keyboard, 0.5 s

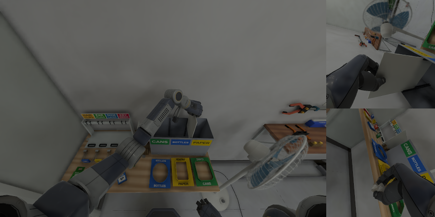R 209 806 73, 0 90 44, -79 -27 55, 14, tips 16 27 125, 21 55 126, 4 57 126, -13 51 123, -28 51 109. L 186 478 472, 16 86 49, -96 2 27, 0, tips 16 -43 124, 22 -55 125, 4 -53 125, -12 -50 121, -28 -51 109. Base. Head 0 42. Camera 1649, 0 67 74, 100 0 0

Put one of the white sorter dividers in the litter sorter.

R> x14 L> a1 f94
